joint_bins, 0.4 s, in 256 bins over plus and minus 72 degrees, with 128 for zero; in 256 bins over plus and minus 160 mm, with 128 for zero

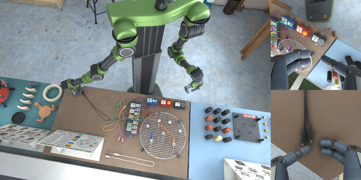R joints 102 33 33 -22 -95 -36, -55 -695 851, 3 -6 -100, 47 -88 6, 22, tips 0 -20 129, 12 19 131, -12 20 130. L joints 1 -21 140 -23 -107 -102, 335 224 1084, 12 -30 -95, 10 95 -29, 22, tips 0 20 130, 12 -19 131, -12 -19 130. Torso joints 805. Base. Camera 749 -367 2389, -39 12 -91, 30 96 0

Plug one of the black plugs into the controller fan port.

125 121 140 129 122 129 45 128 128 128 128 128 128 128 128 128 128 128 128 128 128 128 46 128 128 128 128 128 128 128 128 128 128 128 128 128
